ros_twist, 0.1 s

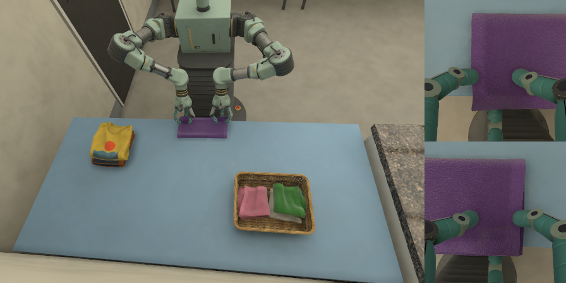R 463 -94 833, 40 0 -91, -42 -89 -19, 47, tips 0 -31 146, 27 16 146, -27 16 146. L 453 103 834, 41 0 -91, 47 -86 21, 46, tips 0 31 146, 27 -15 146, -27 -15 147. Base. Camera 1155 175 1835, -49 -10 -87, -7 99 -7

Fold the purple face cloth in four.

right_twist: {linear: {x: -0.033, y: -0.002, z: -0.006}, angular: {x: 0.00, y: 0.00, z: 0.00}}
right_gripper: {position: 0.045}
right_thumb: {thumb_x: 0.000, thumb_y: 0.000, thumb_z: 0.000}
right_index: {index_x: 0.000, index_y: 0.000, index_z: 0.000}
right_middle: {middle_x: 0.000, middle_y: 0.000, middle_z: 0.000}
left_twist: {linear: {x: -0.024, y: 0.000, z: 0.002}, angular: {x: 0.00, y: 0.00, z: 0.00}}
left_gripper: {position: 0.045}
left_thumb: {thumb_x: 0.000, thumb_y: 0.000, thumb_z: 0.000}
left_index: {index_x: 0.000, index_y: 0.000, index_z: 0.000}
left_middle: {middle_x: 0.000, middle_y: 0.000, middle_z: 0.000}
cmd_vel: {linear: {x: 0.000, y: 0.000}, angular: {z: 0.00}}
